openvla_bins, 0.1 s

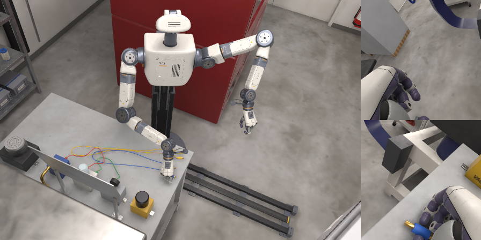R -52 350 1880, 8 64 77, -14 77 -63, 8, tips 18 28 107, 18 60 108, 7 43 74, -10 40 66, -22 39 60. L 375 62 1859, -18 64 75, -36 -75 56, 14, tips 18 -27 107, 17 -68 108, 7 -44 75, -10 -40 66, -22 -39 60. Base. Camera 1681, 9 -62 -78

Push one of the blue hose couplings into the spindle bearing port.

128 128 128 128 128 128 7 128 129 128 128 127 128 128 128 128 128 128 128 128 128 128 128 128 128 128 128 128 36 128 128 128 128 128 128 128 128 128 128 128 128 128 128 128 128 128 128
